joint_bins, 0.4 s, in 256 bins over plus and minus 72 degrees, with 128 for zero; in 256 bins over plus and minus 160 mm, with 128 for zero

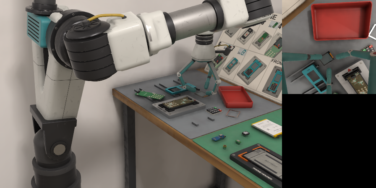R joints 110 12 -113 80 -75 72 34, 576 62 -5, 3 0 -100, -88 -48 -3, 46, tips 0 -30 168, 26 15 167, -25 15 167. Torso joints 249. Camera -221 -925 537, 44 81 -39, 87 -49 -1

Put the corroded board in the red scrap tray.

137 132 124 145 132 126 187 67 128 128 128 128 128 128 128 128 128 128
